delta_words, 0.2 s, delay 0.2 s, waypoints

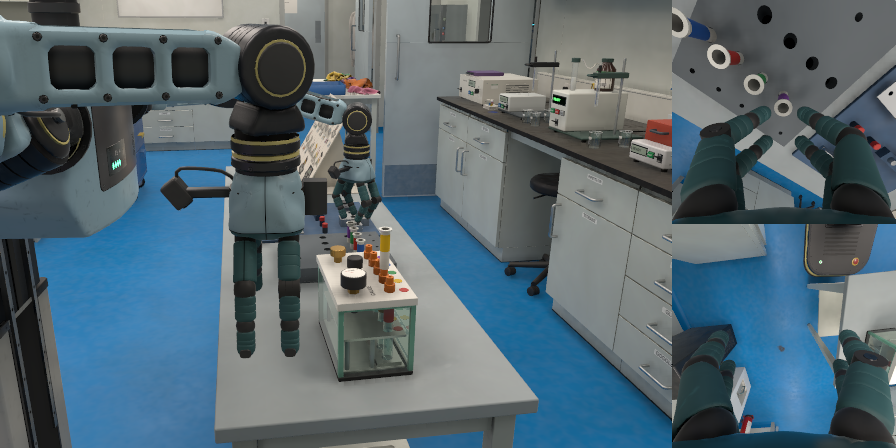R -61 261 533, 0 100 0, -6 0 100, 112, tips 19 -66 131, 19 66 131, -19 66 131, -19 -66 131. L 48 440 1390, 0 100 0, -75 0 66, 26, tips 19 21 131, 19 -21 131, -19 -21 131, -19 20 131. Base. Camera 540, 0 32 95, 100 0 0

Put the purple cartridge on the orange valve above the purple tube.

R near 1 tipaway 0 L right 0 open 1t500501500i500500500m500500500r500500500 B500499500
